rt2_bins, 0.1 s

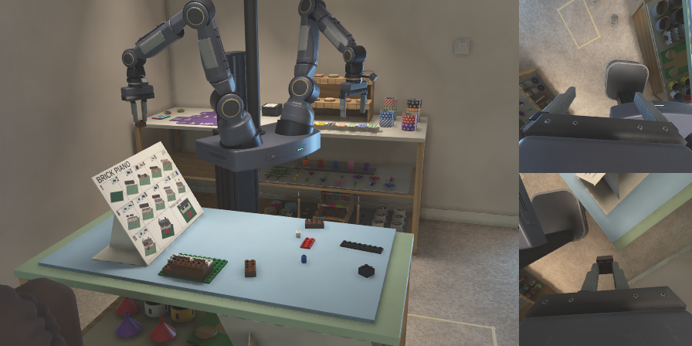R -171 -441 340, 0 -1 -100, -6 -100 1, 25. L 270 264 317, 0 0 -100, 0 -100 0, 110. Base. Camera 1549 -1301 719, -73 61 -31, 65 76 -3

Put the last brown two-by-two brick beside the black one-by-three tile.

0 139 126 137 129 127 131 224 128 128 128 128 128 128 0 128 128 128
